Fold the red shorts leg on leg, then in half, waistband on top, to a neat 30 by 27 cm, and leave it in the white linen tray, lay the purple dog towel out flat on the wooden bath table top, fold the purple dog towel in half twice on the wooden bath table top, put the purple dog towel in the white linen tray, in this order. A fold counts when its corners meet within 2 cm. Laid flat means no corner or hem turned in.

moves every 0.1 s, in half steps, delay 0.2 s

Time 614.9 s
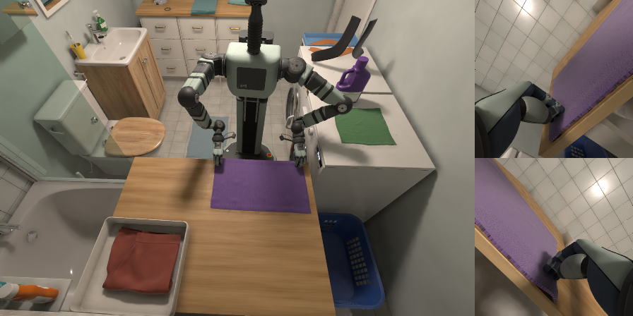C555 R478748417500590457497457410000t511552597i517535602m503541605r489539603e451658444 L580749416502590456496544590000t511457601i518464603m503460605r489461602e633689467

R487506520e561502491 L489502520e504526528
R487504520 L489502520502502500500e502526530
R487504520 L487502520502504500500e502522532
R487504520 L486502518e500522528
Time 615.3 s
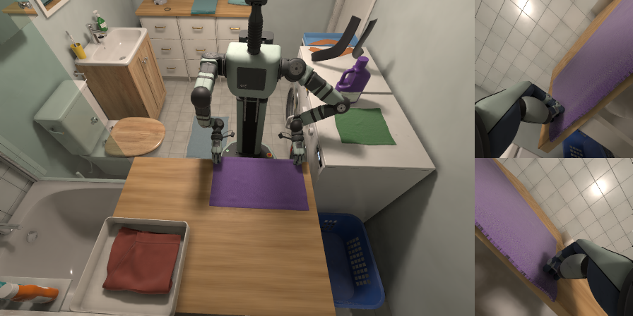C555 R476748420499590457497457410000t511552598i517535602m503541605r489539603e465657442 L578749419501590456497544590000t511457601i518464603m503460605r489461602e634694473

R486504518e540502500 L488502518500502500500e497522525
R488504516m502487492e527500502 L490502516e497520521
R490504514e514500502 L492502513e498514514
R491502511500500500500e506500501 L493502511e497508510
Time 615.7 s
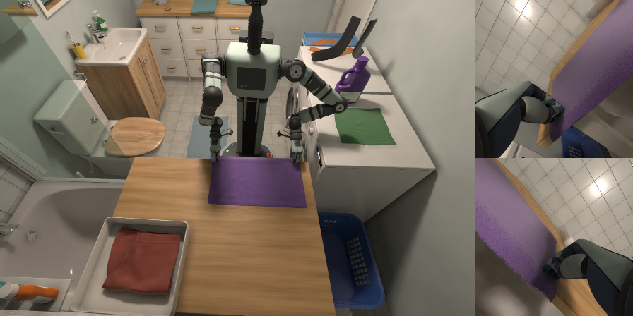C555 R474748423499590457497457410000t511552598i517535602m503541605r489538603e476657443 L577749422501590456498544590000t511457601i518464603m503460605r489462602e634698479

Le499504506
hold
hold
hold
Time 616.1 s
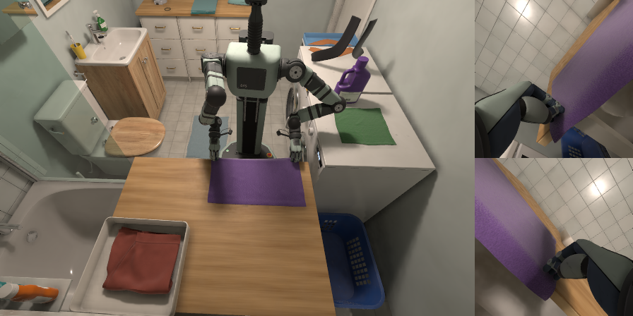C555 R473748424499590457497457410000t511552598i517535602m503541605r489538603e478657443 L576749423501590456498544590000t511457601i518464603m503460605r489462602e634700480

hold
Lm502513492
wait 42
R499494504500500500500t506519486i498485491m501491495r499503501 L497492505500502500500t507473482i497517489m501509495r500497501
R497484505498500500500t502493504i501507503m499511502r498518504e505484503 L499482504498502498500t503498500i500495502m499489503r498479505e505498507
R497478505t499455509i501538506m499533504r497540503e511478505 L499476504t501537506i502465505m499462503r497460503e506498511
R499478506498500500500t499445507i501550501m500543501r501545499e511480505 L499478504496502501500t500550502i503451501m499458501r499455499e505496509
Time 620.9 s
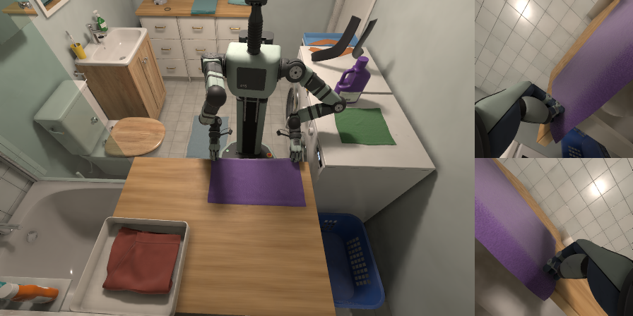C555 R473747424499590456497456410000t512551598i517536603m504541605r489540603e479655443 L576748423500590456499544590000t512458601i518463604m504459605r489460603e634699481

R499486506i501542500m500538501r502533496e502488502 L498486502t501549501i501456499m500462498r501469496e503496506
Rt502466496i498525495m501520497r503516496e498496500 L498494502t501527496i498475496r503485496
Rm500510498r501506498 Lt501511497r502494498
hold
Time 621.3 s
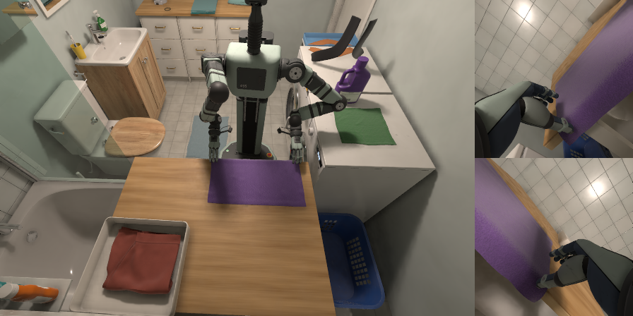C555 R473743425498590455497455411067t511501606i519580607m503582607r489586604e481652444 L576744423500589455500545589075t512504605i520416606m503415607r488414604e635698483

R498500502
hold
Rt500499500
hold
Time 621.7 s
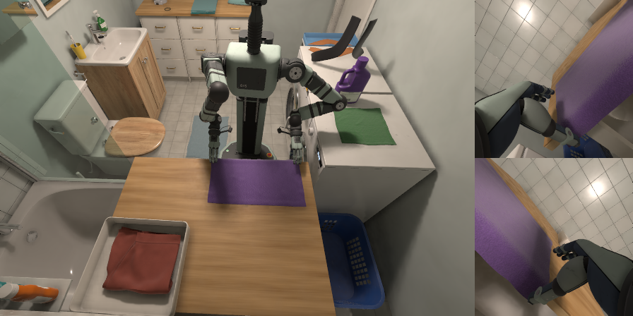C555 R473743425498590456497455411081t513490603i517587605m503589606r489589603e481652444 L576744423500589454500546589080t513510603i518413605m503411606r489410603e635698483

R498500502498500498500e498498500
R499500504e504498499 L499500504498500500500
R499498506496500501500e506502501 L499500506496500501500e500506512
R497498506494500501500e508504501 L501500508496500499500e500508514
R497500508494500501500 L501498508494502499500e502504514
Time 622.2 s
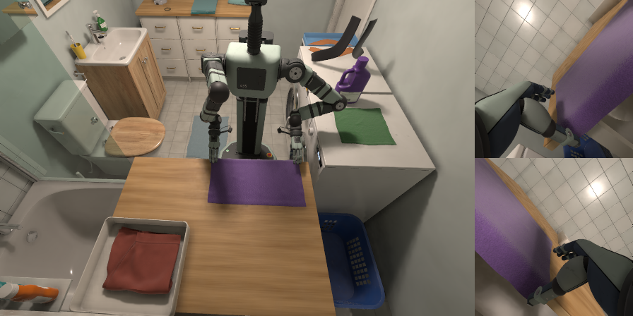C555 R473743425499589454497454411081t513489603i517587605m503589606r489589603e482652444 L576744424500589454500546589080t513510603i518413605m503411606r489410603e635699484

R497500508494500501500 L499498506494502501500e502502514
R497500506494500501500e504508499 L499498506494502501500e502502512
R497498506494500499500e498504498 L501500508494502501500e500502512
R497498506494500499500e500506500 L501500508494500499500e502504512
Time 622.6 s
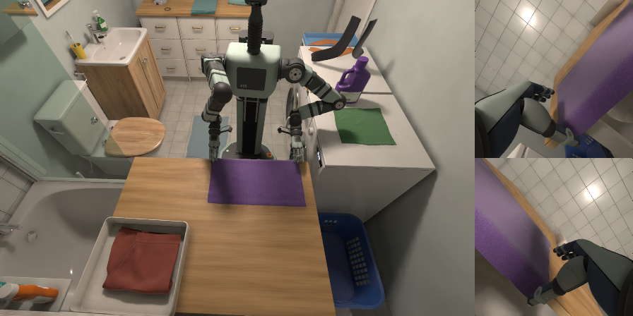C555 R473743426498587451497451413081t513489603i517587605m503589606r489589603e485654445 L577744425499587450501550587080t513510603i518412605m503411606r489410603e635700487

R499500508494500501500e502510500 L501498506494500499500e500504512
R499500508494500501500e498510498 L501498506494502501500e502500512
R499500506494500499500e496508499 L501500508494502501500e502500512
R497500506494500499500e494508499 L501500508494502501500e498502512
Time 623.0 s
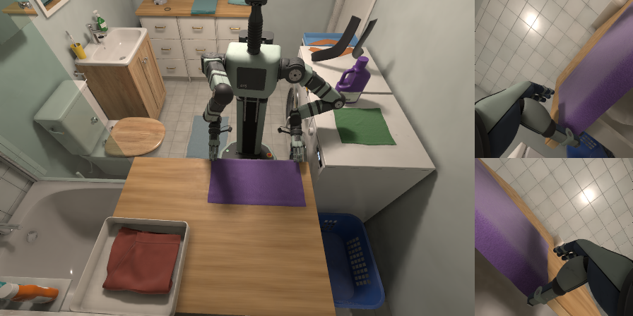C555 R473743427498585447497447415081t513489603i517588605m503589606r489589603e485656445 L577744426499584446501554584080t513510603i518412605m503411606r489410603e636700490

R497498506494500501500e494508497 L499500506494502499500e500504512
R497500508494500501500e492508497 L499498506494502499500e499504510
R497500508494500501500e492510497 L501498508494500501500e499502510
R499500506494500501500e492508497 L501498506494500501500e500502512
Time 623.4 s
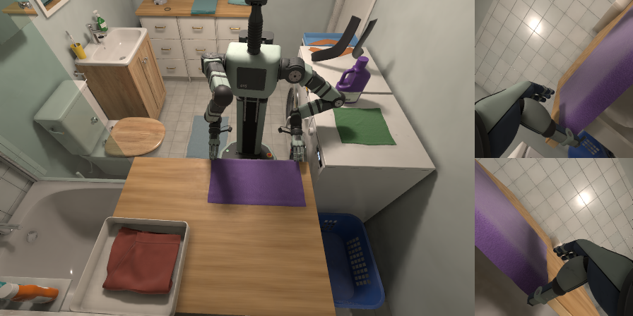C555 R473743428498582443497443418081t513489603i517588605m503589606r489589603e484658444 L578744427499582443503557582080t513510603i518412605m503411606r489410603e636701492

R499500504494500501500e490506497 L499500506494502501500e500502512
R499500504e488504498 Le501502510
R499500504498500498500e491500495 L501498504498500498500
Re494500499
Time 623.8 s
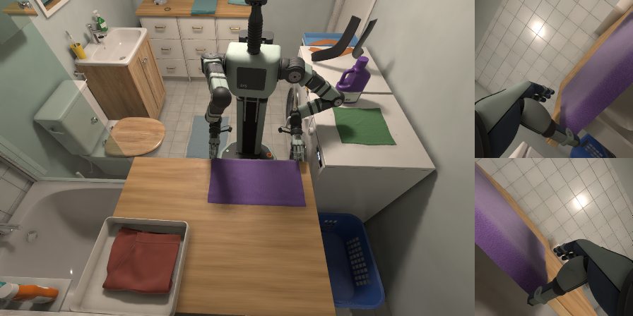C555 R473743428498580440497440420081t513489603i517588605m503589606r489589603e483659444 L578744427498580440503561580080t513510603i518412605m503411606r489410603e636701495

hold
R498498502
hold
hold
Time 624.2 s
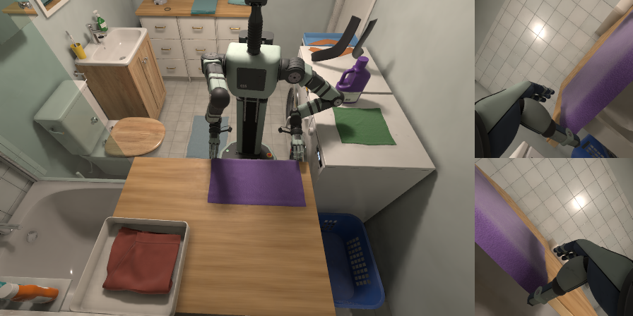C555 R473743429498579439497439421081t513489603i517588605m503589606r489589603e482660444 L578744428498579439503561579080t513510603i518412605m503411606r489410603e636702495

R498504502 L498504500
R498508500e485504496 L498508500e497502508
R498512500e477506495 L498510500e496504513
R498514500e479510497 L498514500e497506508
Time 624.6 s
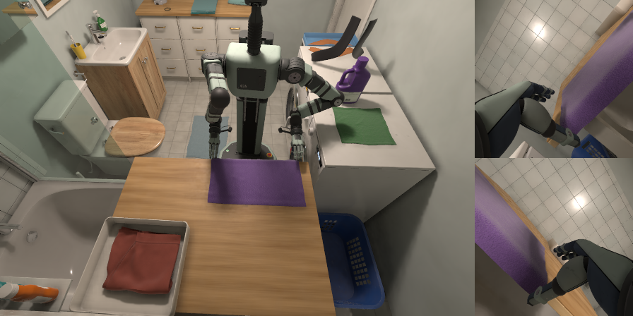C555 R473744429498579439497439421081t513489603i517588605m503589606r489589603e481660443 L578745427498579439503561579080t513510603i518412605m503411606r489410603e636702496

R500516500e484512498 L498514500e497508505
R500516500e481512497 L500514500
R498514500e481510497 L500514500
R498514500e486512500 L498514500
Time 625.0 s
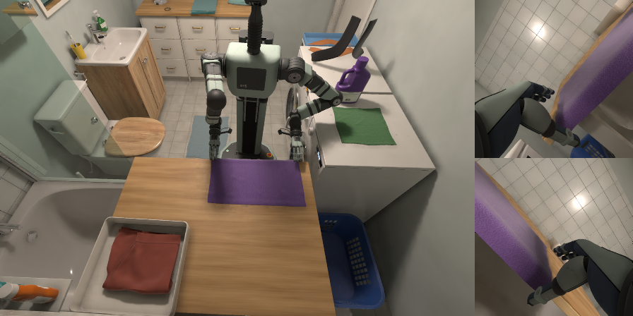C555 R473747428498579439497439421081t513489603i517588605m503589606r489589603e476663443 L578748427498579439503561579080t513510603i518412605m503411606r489410603e635703498

R498512500e488512498 L498512500
R498510500e490508499 L498508500
Re492504499 L498504502
L498500502
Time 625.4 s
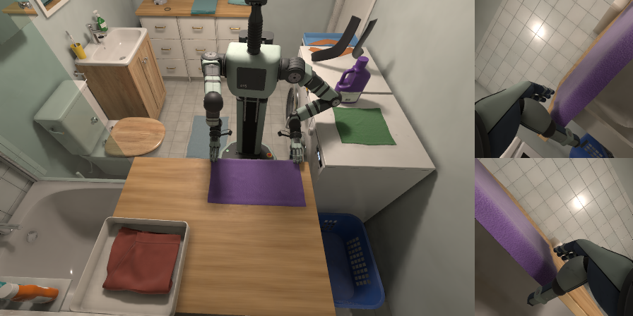C555 R473750428498579439497439421081t513489603i517588605m503589606r489589603e474665442 L578751427498579439503561579080t513510603i518412605m503411606r489410603e634705498

hold
hold
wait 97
R499500510 L499500508
R500500516e492506499 L500500516e500500514
